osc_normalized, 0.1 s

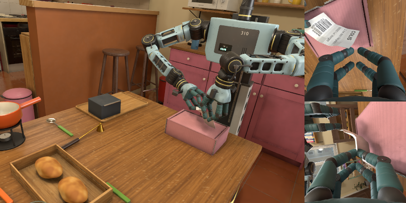R 409 -9 134, 31 89 -33, -13 -31 -94, 0, tips 19 -1 128, 19 8 129, -19 6 130, -19 -3 130. L 527 67 153, -1 -13 -99, 35 93 -12, 6, tips 19 12 130, 19 -10 129, -19 -9 129, -19 10 129. Base. Camera 1305 265 521, -79 -47 -39, -55 83 10

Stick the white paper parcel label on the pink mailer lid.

[0.029, -0.024, 0.008, 0.020, 0.010, 0.107, 1.00, 0.000, 0.000, 0.000, 0.000, 0.000, 0.000, 0.000, 0.000, 0.000, 0.000, 0.000, 0.000, -0.057, 0.035, -0.005, -0.057, 0.022, 0.080, 1.00, 0.000, -0.042, -0.020, 0.000, 0.071, -0.027, 0.000, 0.066, -0.027, 0.000, -0.073, -0.027, 0.000, 0.000, 0.000]
